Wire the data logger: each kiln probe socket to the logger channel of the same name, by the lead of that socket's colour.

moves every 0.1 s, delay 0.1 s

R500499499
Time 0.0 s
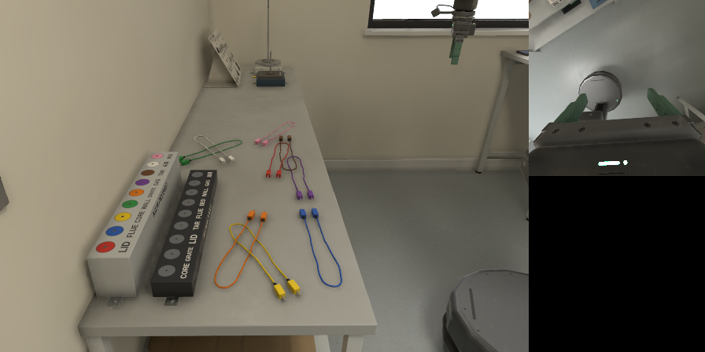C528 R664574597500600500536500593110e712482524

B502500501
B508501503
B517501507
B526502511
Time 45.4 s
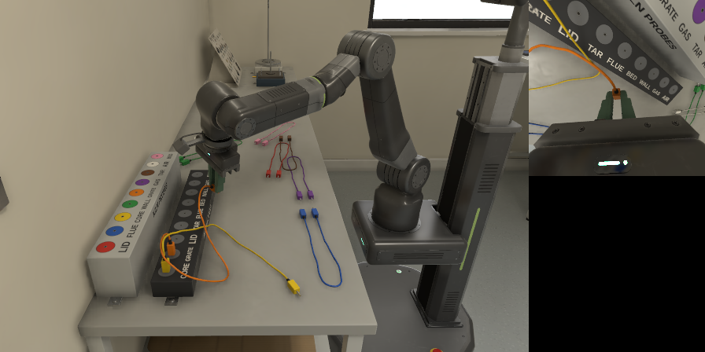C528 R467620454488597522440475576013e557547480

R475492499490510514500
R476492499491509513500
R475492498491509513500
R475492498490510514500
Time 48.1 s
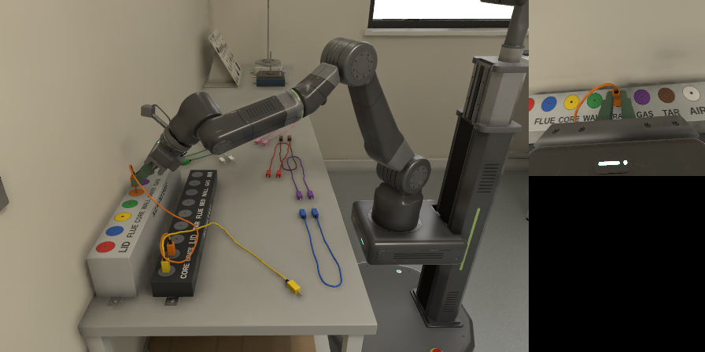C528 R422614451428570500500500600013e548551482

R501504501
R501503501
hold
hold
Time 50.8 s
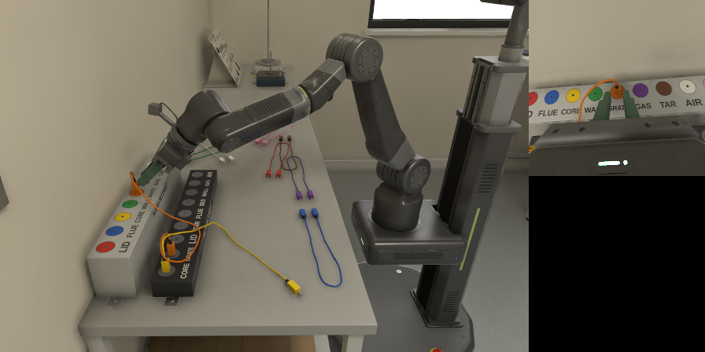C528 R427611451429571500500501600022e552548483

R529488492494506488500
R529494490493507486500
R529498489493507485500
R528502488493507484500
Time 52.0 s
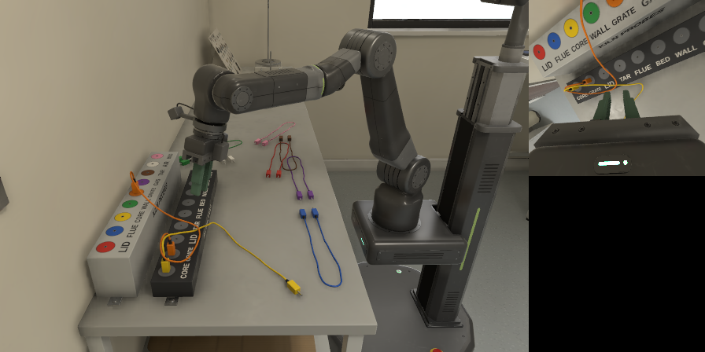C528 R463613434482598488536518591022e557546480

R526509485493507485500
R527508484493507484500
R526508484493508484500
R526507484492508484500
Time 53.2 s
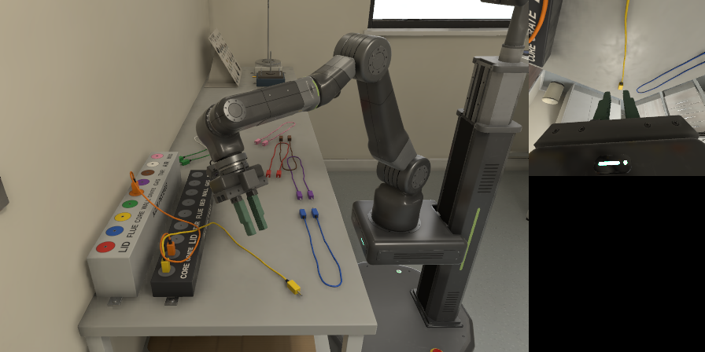C528 R495624412537580453573506568022e554548479

R518519490495504491500
R513515494497502495500
R508509497
R504503499
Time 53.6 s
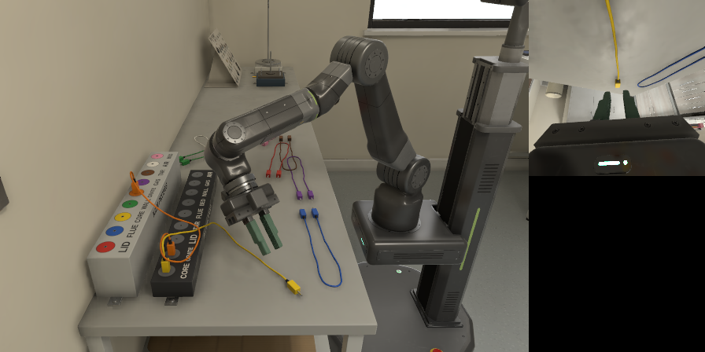C528 R502632408544571445578500563022e553550478

R502500500500500500500
hold
hold
hold
R506503495500502500500
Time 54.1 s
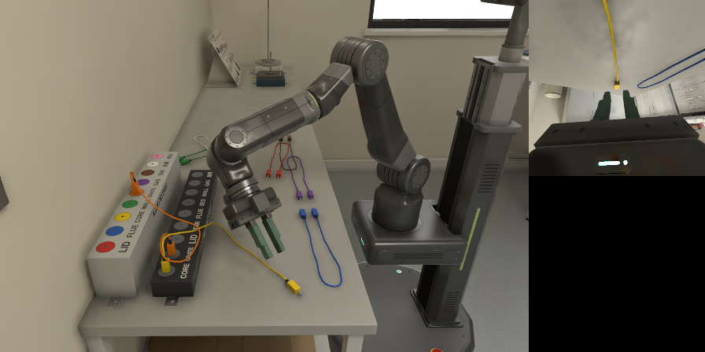C528 R503633407544571445578500563022e553550477

R512507487500504500500
R518511479499506500500
R520514475499507500500
R516516481500505500500
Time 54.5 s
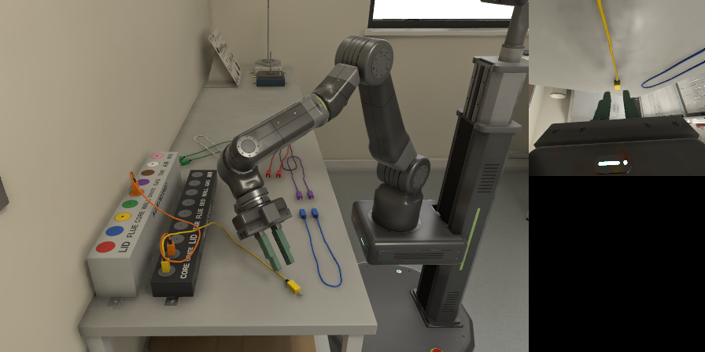C528 R509637400541571442582500557022e555549476

R510515490500503500500
R504512497
R502508500
hold
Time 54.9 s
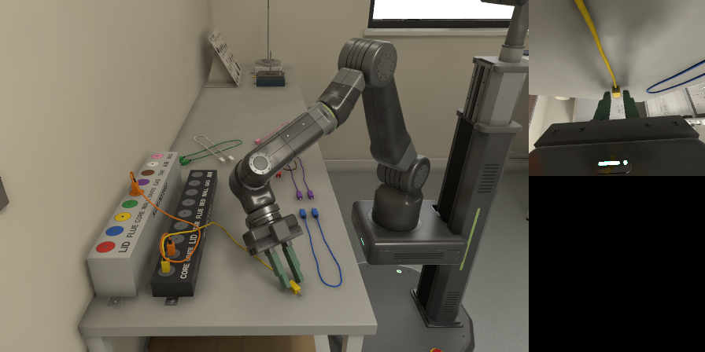C528 R512643396539571440584500554022e556550473

hold
hold
R500499501500500500478
hold
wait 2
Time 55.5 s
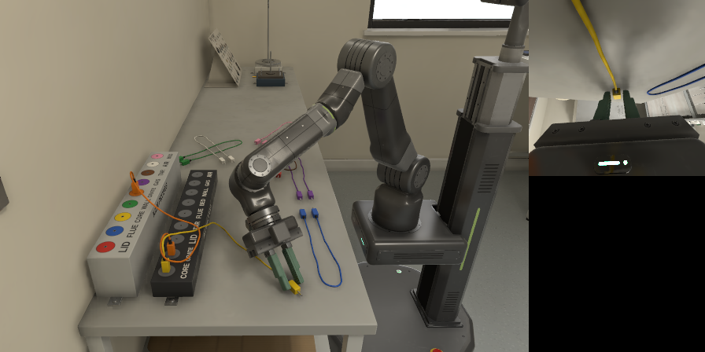C528 R512644396539571441584500554022e556550472

hold
hold
R501494500
R501485500
R501478501
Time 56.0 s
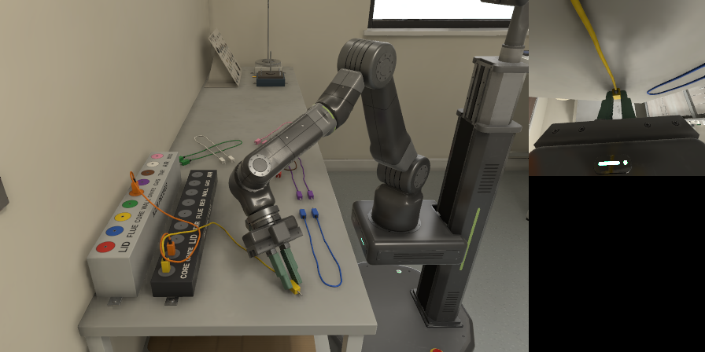C528 R512643396539570441584500554013e556550472

R501475501
R501481501
R501491501
hold
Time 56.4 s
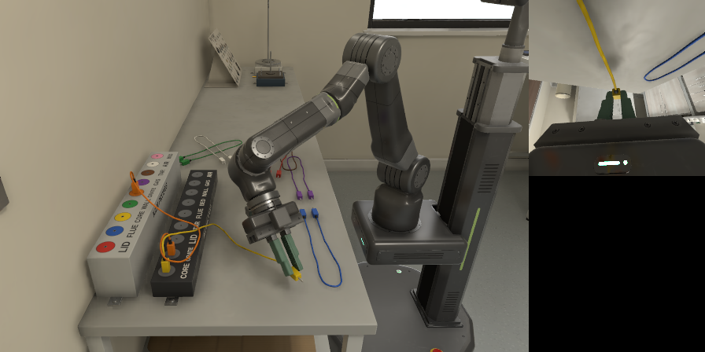C528 R512635396538571441584500554013e559547475

hold
R497496502501499502500
R493493504502498505500
R487490507504496509500
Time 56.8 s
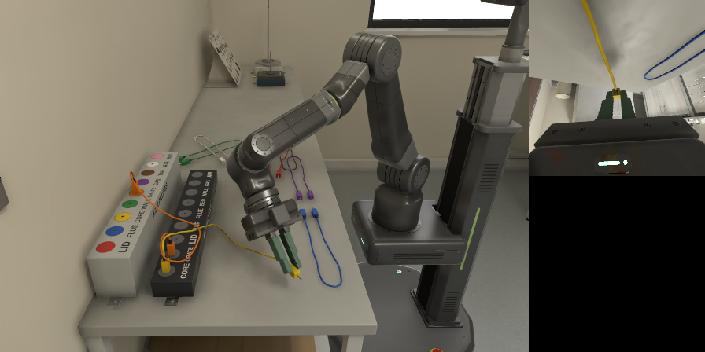C528 R511633396538572442584501555013e559547475

R482487510506494512500
R478484511507492514500
R477483512508492514500
R476484512508492515500
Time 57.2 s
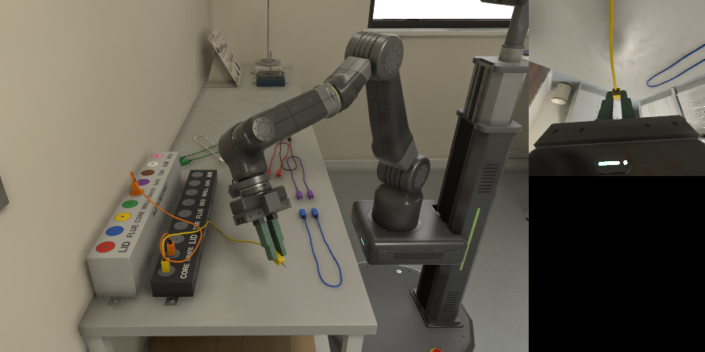C528 R502628400529583452577510563013e560547475

R476485512508492515500
R474487511508492515500
R472490511508493515500
R471493511508493515500
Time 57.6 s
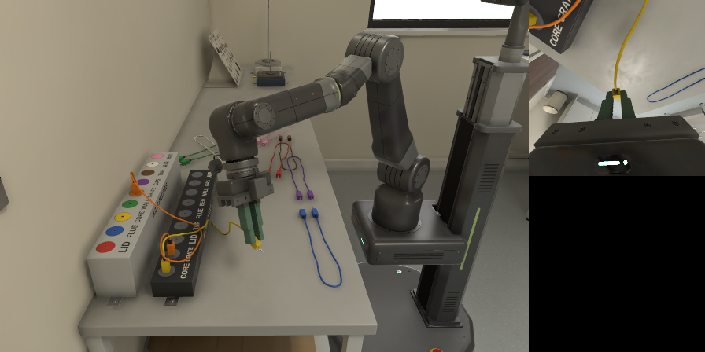C528 R491622405515593465566517574013e560547474

R471494511508492515500
R470494511508492515500
R469493511508492515500
R469493511508492515500
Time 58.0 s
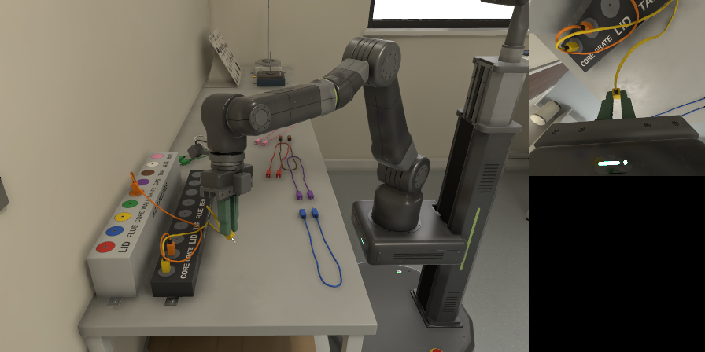C528 R478620409497597477552521583013e558549472

R469493511508493515500
R470493511508493515500
R470492511507492515500
R470492511507492515500
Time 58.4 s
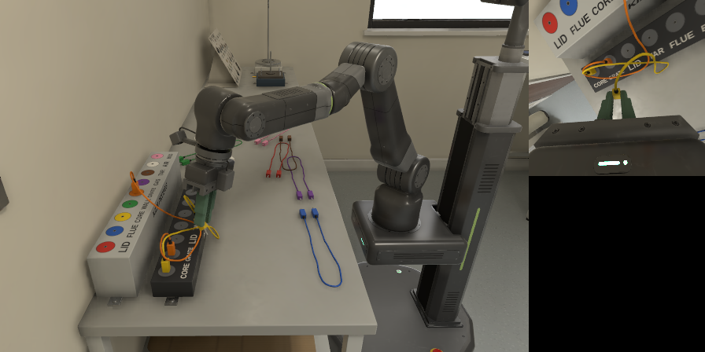C528 R464617414478597488538520590013e556551470

R469492511508492515500
R469492510508492515500
R469492510508492515500
R470491510508492515500
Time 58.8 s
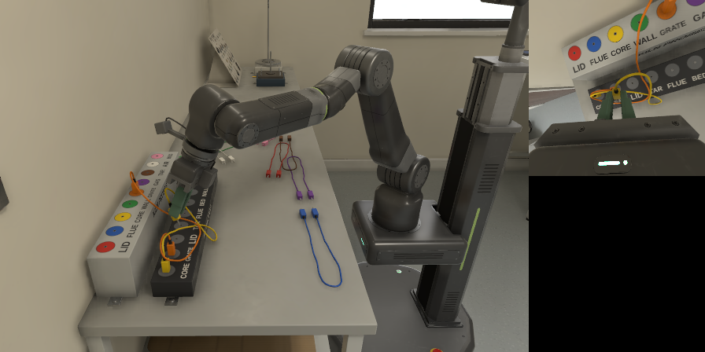C528 R450614418459591495522516596013e554553469

R470491510508493515500
R470490510507493515500
R470491510507492515500
R469492510507493514500
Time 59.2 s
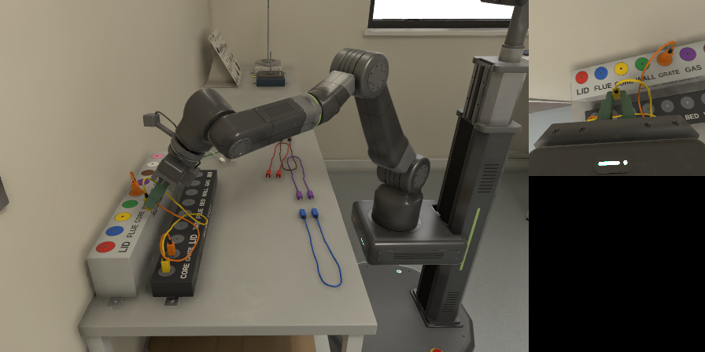C528 R437610422440580499508508599013e551555469

R469494509506494512500
R473499508504496508500
R480505506502498504500
R489507503
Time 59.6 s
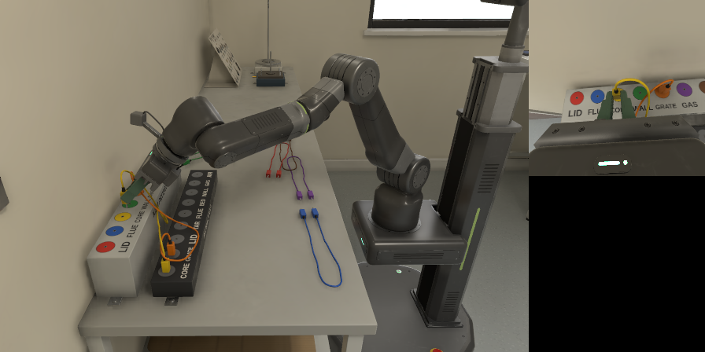C528 R424610425429571500500500600013e546558469

R495506502
hold
R501500501
hold
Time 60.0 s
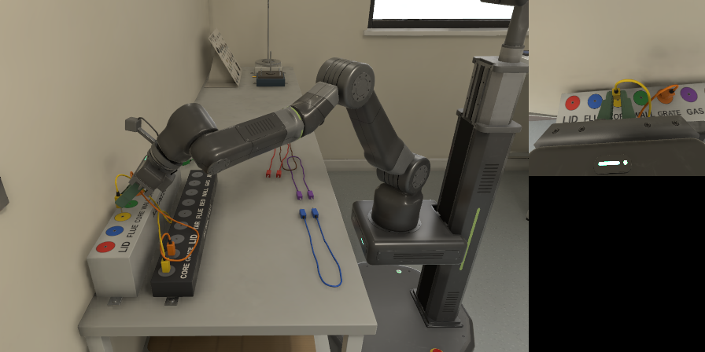C528 R422612426429570500500500600013e544560468

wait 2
R501501501
R501504501
R500506501
R500506501
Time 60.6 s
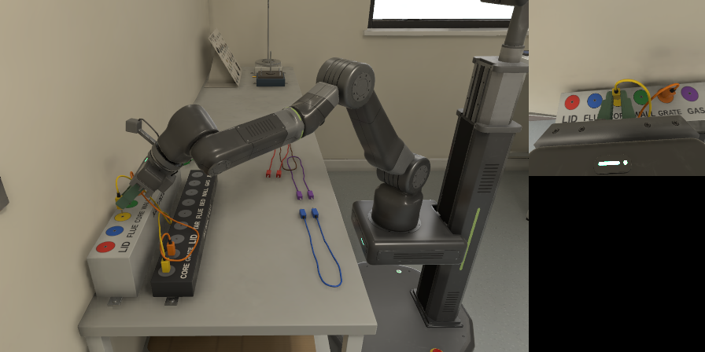C528 R422613425429570500500500600013e544560468

R501506501
R502505501
R501503501
R501501501
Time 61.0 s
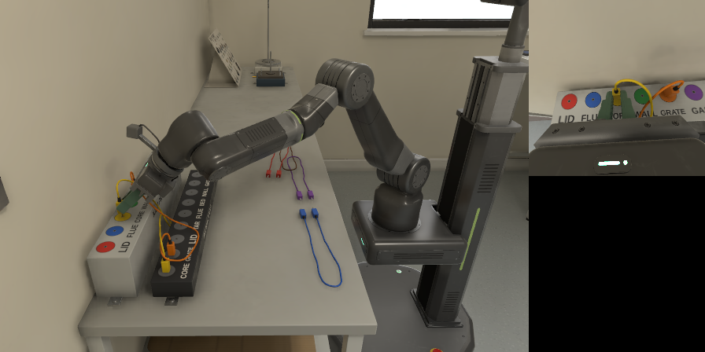C528 R422616426429570500500500600013e544560468

hold
hold
R501505501
R500510501500500499500
R500512501500500498500
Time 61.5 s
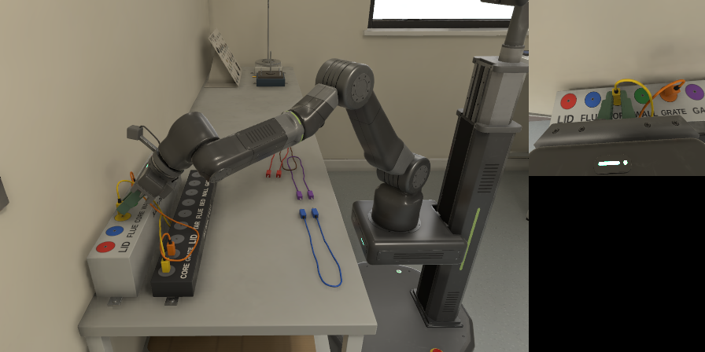C528 R422617426429570500500500600013e543560468

R499513501500500497500
R499511501
R499512501
hold
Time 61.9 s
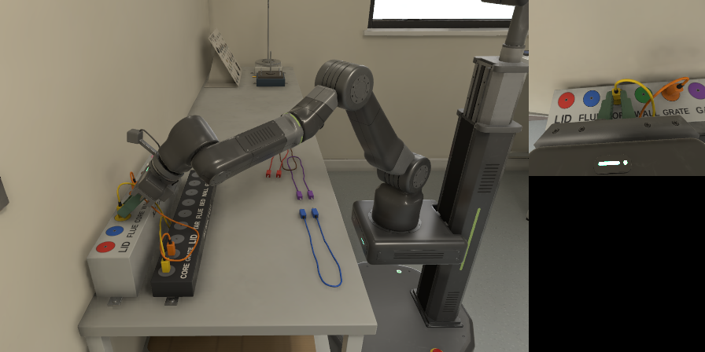C528 R422618426429570500500500600013e543561468

R499511501
R500504501500500499500
R501498501500500500500
R501496501
hold
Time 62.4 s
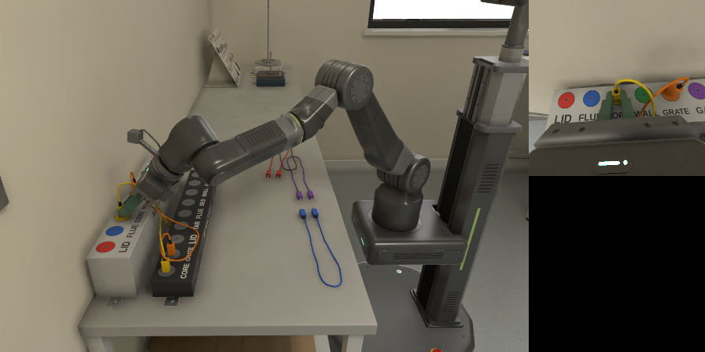C528 R422618426429570500500500600013e543561468

hold
R501496501500500501510
R501496501500500501509
hold
hold
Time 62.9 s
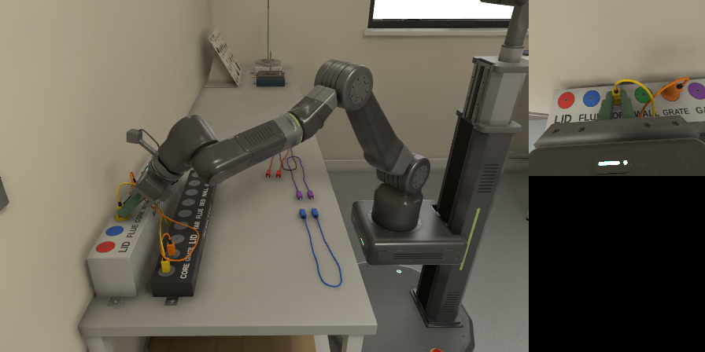C528 R422618426429571500500500600019e543561468

hold
hold
R504497501
R508492501
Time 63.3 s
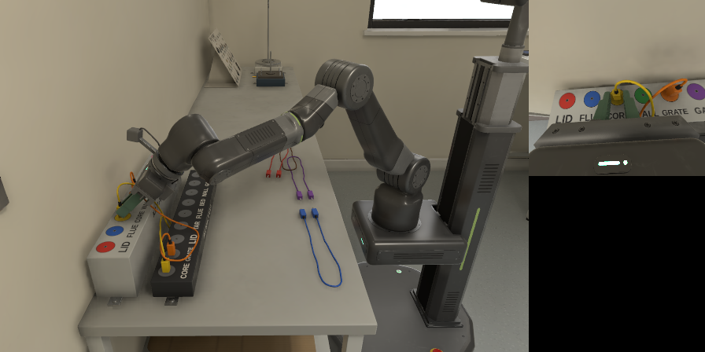C528 R422617426429570500500500600022e543561468

R515483502499501500500
R523476504498501499500
R528474509497503497500
R530479515494506495500
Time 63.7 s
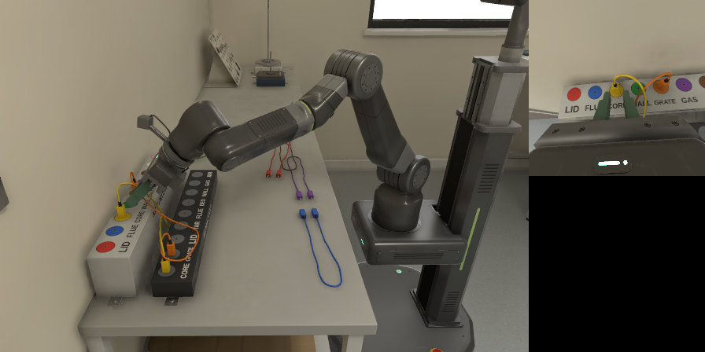C528 R429610427430571499501502600022e548556470

R529487521491509493500
R528494527490510491500
R525499531489511489500
R523503533489511489500
